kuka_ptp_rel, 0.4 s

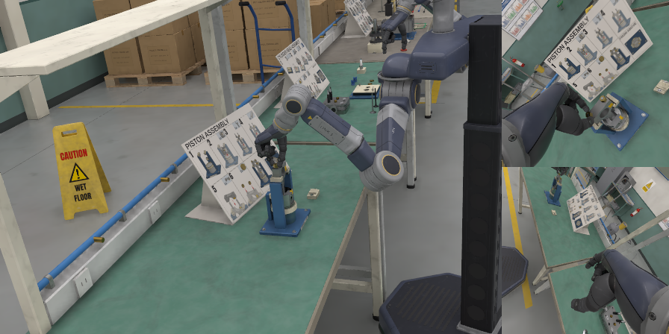R joints 83 94 -44 98 126 -102 -27, 342 -303 353, 0 0 -100, 50 87 0, 49, tips 15 3 125, 15 90 125, 6 44 74, -10 40 66, -22 39 60. L joints 100 66 -43 94 78 -101 -23, 322 542 219, 0 0 -100, -100 4 0, 4, tips 16 -34 124, 16 -60 125, 7 -45 69, -10 -41 62, -22 -41 56. Torso joints 548. Base. Camera -644 1756 874, 61 -69 -39, -78 -61 -13

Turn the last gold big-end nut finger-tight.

R: PTP_REL {A1 -0.08, A2 0.03, A3 -0.06, A4 -0.03, A5 -0.04, A6 0.04, A7 0.01}
R: GRIP(49.1)
L: PTP_REL {A1 -0.06, A2 -0.11, A3 -0.09, A4 0.02, A5 -0.12, A6 0.09, A7 0.00}
L: GRIP(0.0)
L: SET_thumb({thumb_x -2.6, thumb_y -5.7, thumb_z -1.8})
L: SET_index({index_x 1.3, index_y 6.4, index_z -1.7})
